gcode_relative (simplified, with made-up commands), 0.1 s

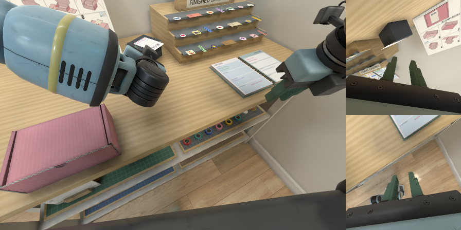R 429 -286 929, 27 0 -96, 0 -100 0, 25. L 650 46 934, 97 13 -20, 3 79 62, 30. Base. Camera 228 -8 1160, 59 -7 -80, -11 -99 0

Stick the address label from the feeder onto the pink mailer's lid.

T2 G91 G1 X19.6 Y-16.2 Z-0.9 A6.7 B1.0 C-1.1 S30.3
